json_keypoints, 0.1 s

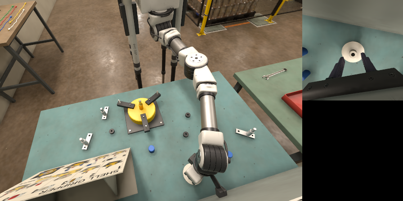R 944 -59 53, 0 1 -100, 40 -91 -1, 50. Base. Camera 998 -224 679, -58 10 -81, 24 97 -5
{"arm": {"points": [943.8, -59.5, 173.4, 929.7, -26.5, 53.6, 958.1, -90.8, 53.2]}, "base": [0.0, 0.0, 0.000]}

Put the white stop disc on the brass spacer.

{"arm": {"points": [943.5, -60.5, 156.4, 929.5, -27.5, 36.6, 958.0, -91.8, 36.2]}, "base": [-0.1, -0.1, 0.000]}
